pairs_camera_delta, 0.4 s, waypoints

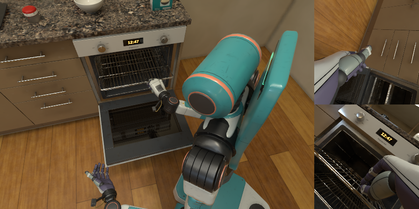R -49 -118 1139, -39 -19 90, -36 -87 -33, 0, tips 15 43 123, 21 55 121, 4 51 123, -12 51 120, -28 55 107. L -269 289 912, -4 -95 30, 65 -25 -72, 0, tips 65 -95 80, 23 -88 109, 5 -93 116, -14 -87 111, -33 -77 96. Camera 1481, 4 -56 -83

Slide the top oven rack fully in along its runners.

R: position x=-1 y=+16 z=+24 rotation rx=-0.3 ry=+0.0 rz=-0.1 thumb thumb_x=+1 thumb_y=+15 thumb_z=-7 index index_x=-1 index_y=-5 index_z=-2 middle middle_x=+0 middle_y=-4 middle_z=-3 ring ring_x=+0 ring_y=+0 ring_z=+0 little little_x=+0 little_y=-1 little_z=+0 | L: position x=-1 y=+16 z=+23 rotation rx=-0.1 ry=-0.3 rz=+0.2 thumb thumb_x=-1 thumb_y=-1 thumb_z=+0 middle middle_x=+0 middle_y=+0 middle_z=+0 ring ring_x=+0 ring_y=+0 ring_z=+0 little little_x=+0 little_y=-1 little_z=+1
